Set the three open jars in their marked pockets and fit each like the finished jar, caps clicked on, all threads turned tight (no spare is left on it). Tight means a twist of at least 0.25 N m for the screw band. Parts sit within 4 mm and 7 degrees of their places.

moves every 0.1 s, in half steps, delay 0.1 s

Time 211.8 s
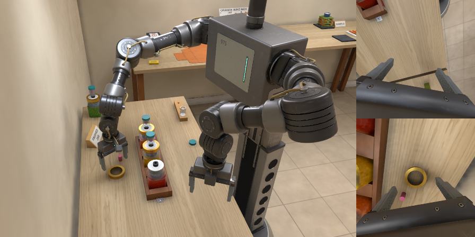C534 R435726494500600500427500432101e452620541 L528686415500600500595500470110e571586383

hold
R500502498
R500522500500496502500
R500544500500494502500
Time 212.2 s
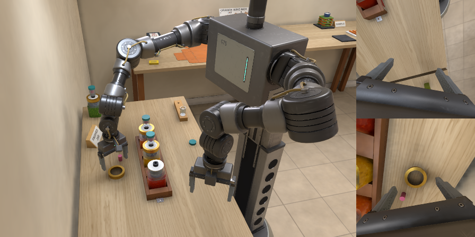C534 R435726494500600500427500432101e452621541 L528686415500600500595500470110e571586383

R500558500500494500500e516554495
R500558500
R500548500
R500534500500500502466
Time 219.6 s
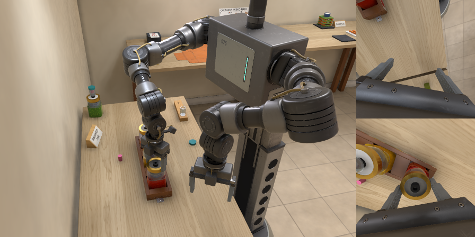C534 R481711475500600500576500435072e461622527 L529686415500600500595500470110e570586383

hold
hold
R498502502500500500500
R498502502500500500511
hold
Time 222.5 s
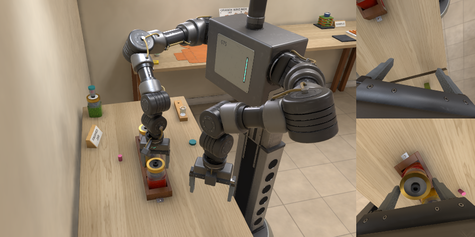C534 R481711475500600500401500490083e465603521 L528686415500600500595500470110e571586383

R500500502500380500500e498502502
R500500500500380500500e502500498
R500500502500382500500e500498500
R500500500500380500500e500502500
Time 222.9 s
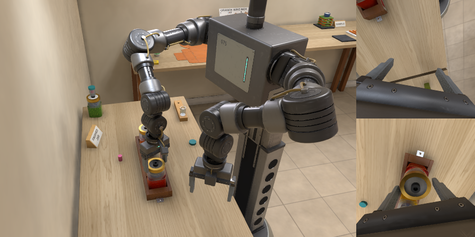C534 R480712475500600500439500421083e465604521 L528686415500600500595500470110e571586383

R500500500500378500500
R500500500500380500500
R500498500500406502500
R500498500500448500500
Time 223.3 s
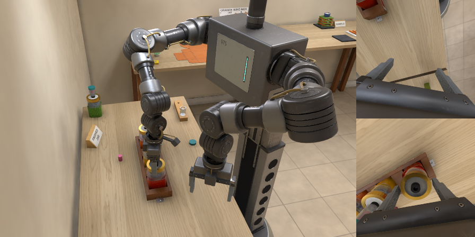C534 R480712475500600500516500401083e467601519 L528686415500600500595500470110e571586383

R502500502500484500500
hold
R500500502500500500483
hold
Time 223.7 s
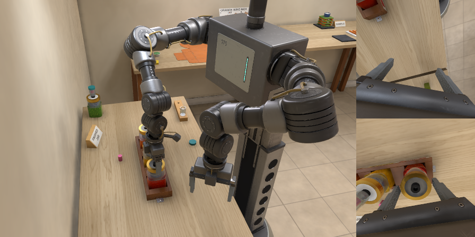C534 R481712475500600500529500404083e467600519 L528686415500600500595500470110e571586383

hold
hold
hold
R500500502500500500492
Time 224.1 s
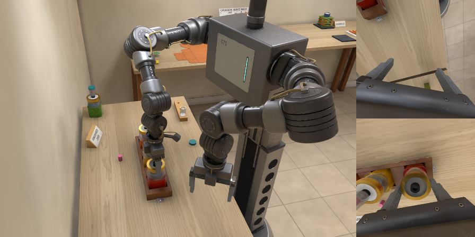C534 R481712475500600500529500404072e467600519 L529686415500600500595500470110e571586383

R500500502498524500500
R500500500500568500500
R500500500500604500500
R500500500500618500500
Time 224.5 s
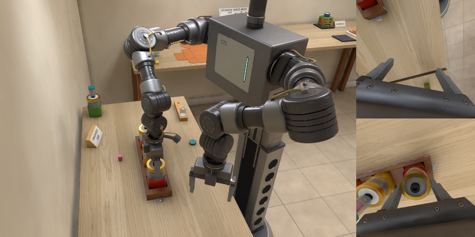C534 R481712475500600500501500400072e466603520 L528686415500600500595500470110e571586383

R500500502498616500500
R500500502498618500500
R500500500498618500500
R500500500500618500500
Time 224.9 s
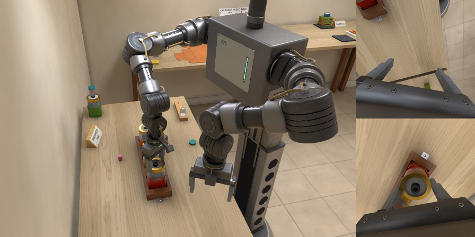C534 R481712475500600500429500430072e463610523 L528686415500600500595500470110e571586383

R498500500500616500500
R498500500500618500500
R498500500498618500500
R498500500498618502500
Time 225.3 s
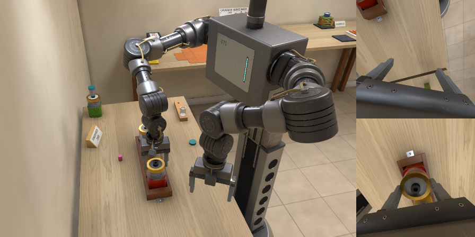C534 R481712475500600500400500501072e461616526 L529686415500600500595500470110e571586383

R498500502500620502500e498516508
R498500502500620500500e500504500
R498500502500618500500e500498498
R500500502500618500500e500500498
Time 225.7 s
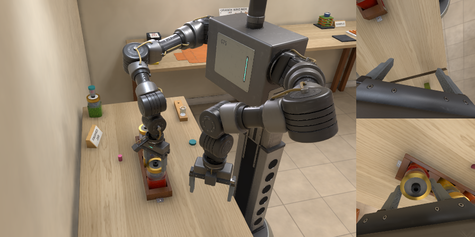C534 R481712475500600499432500573072e461619527 L528686415500600500595500470110e571586383

R500500502500618500500e502494494
R498500502500620500500
R498500502500620498500e500498498
R500500502500620498500
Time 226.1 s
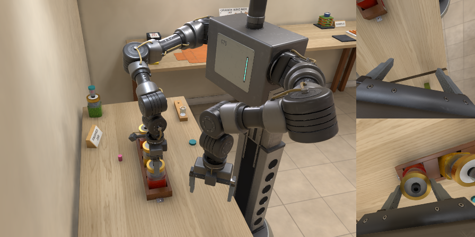C534 R481712475500600500506500600072e461619527 L529686415500600500595500470110e571586383

R500500502500616500500e500494500
R500500502500618500500e500500500
R498500502500618500500e502494494
R498500502500620500500e500502500
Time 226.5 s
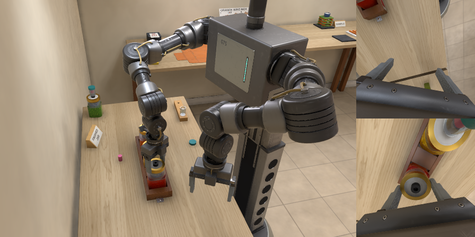C534 R481712475500600500576501565072e461619526 L528686415500600500595500470110e571587383

R498500502500618500500e502498496
R498500502500618500500e500506502
R500500502500618500500e500498502
R500500502500618500500e500502500
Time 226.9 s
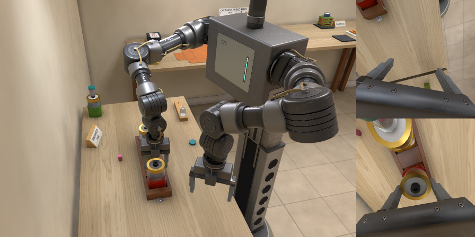C534 R481712475500600500599500490072e461619527 L528686415500600500595500470110e570586383

R500500502500594500500
R498500502500552500500
hold
hold
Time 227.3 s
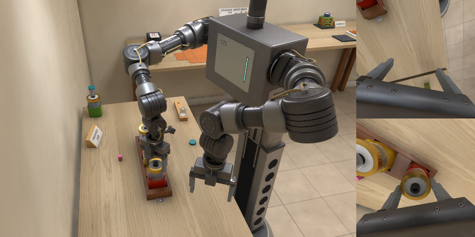C534 R481713475500600500581500441072e461621527 L528686415500600500595500470110e571586383

R500500502500500500500
R500500502500500500511
hold
hold
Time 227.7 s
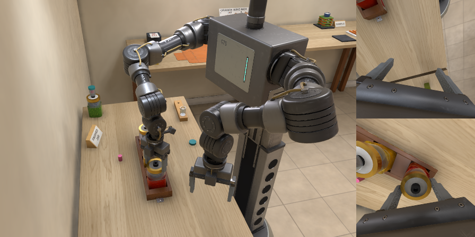C534 R481713475500600500581500441083e461621527 L528686415500600500595500470110e571586383

hold
R500498498500492500500
R500498498500456500500
R500500500500414500500e502476492
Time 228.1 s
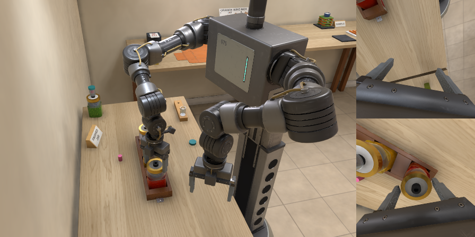C534 R480712475500600500586500449083e461620527 L528686415500600500595500470110e571586383

R502500500500388500500
R500500500500384500500
R500498500500384500500e506466488
R500500502500384500500
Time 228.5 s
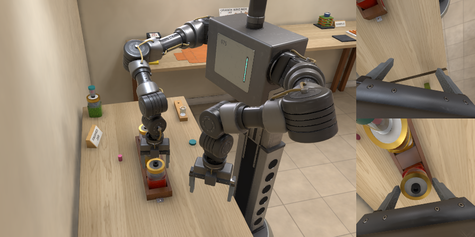C534 R480713475500600500597500523083e462614525 L528686415500600500595500470110e571586383

R500500502500382500500
R502500500500382500500
R500498500500382500500e513464484
R500498500500382500500
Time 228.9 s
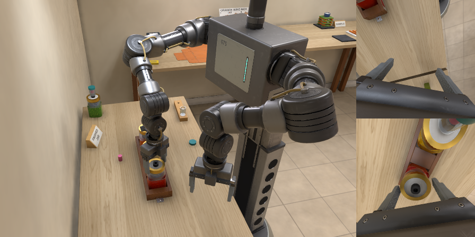C534 R481713475500600500551500586083e464608522 L528686415500600500595500470110e571586383

R500500500500384500500e510476488
R502500500498384500500e504488496
R500500500498384500500e498496502
R498500502500382502500e496508504
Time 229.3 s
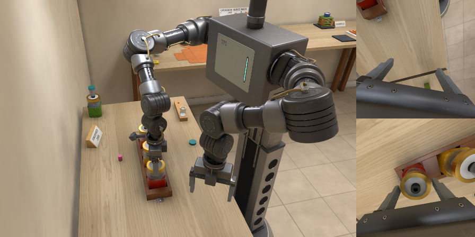C534 R481712475500600500474500597083e465604521 L529686415500600500595500470110e571586383

R500500502500382502500
R500498500500384500500e498502502
R500498500500382500500e500496500
R500500500500384500500e498502502
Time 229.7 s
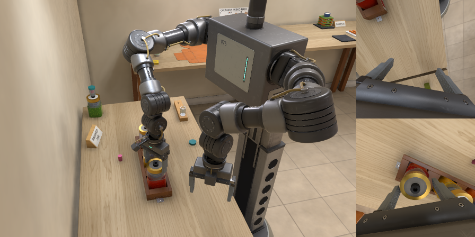C534 R481712475500600500412500548083e465605521 L528686415500600500595500470110e571587383

R500500500500384500500e502500498
R500502500500384500500e498498500
R500500500500382500500e496500502
R500500502500382500500e500498500
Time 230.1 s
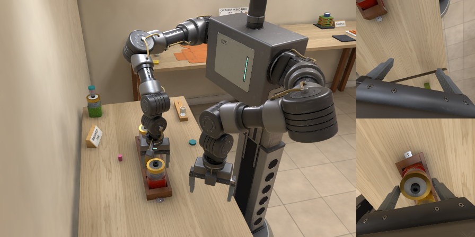C534 R481713475500600500404500472083e465605521 L528686415500600500595500470110e570586383

R500500502500384502500e500500500
R500498500500382502500e500502500
R500500500500384500500
R500500500500382500500e498502502
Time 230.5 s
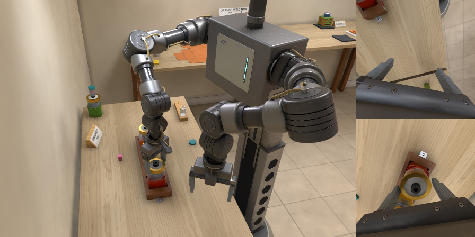C534 R481712475500600500453500412083e465605521 L528686415500600500595500470110e571586383

R500500500500382500500
R502500500500390500500
R498498500500426500500
hold
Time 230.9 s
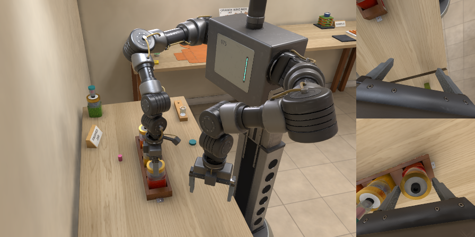C534 R480713475500600500521500402083e466602520 L528686415500600500595500470110e571586383

hold
R500500500500500500484
hold
hold
hold
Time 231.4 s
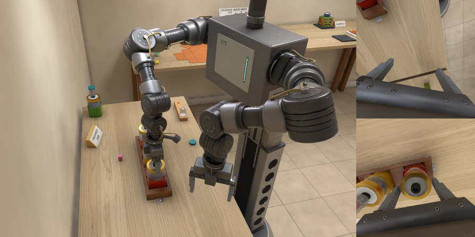C534 R480712474500600500524500403072e466602519 L528686415500600500595500470110e571587383

hold
hold
R500500502500508500492
R500500502500546500500
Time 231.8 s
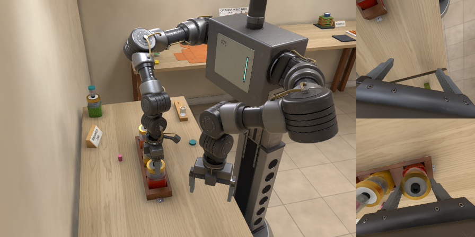C534 R480713474500600500523500403071e466602519 L528686415500600500595500470110e571587383

R500500502500588500500
R500500502500612500500
R500500502500618500500
R500500502500618500500
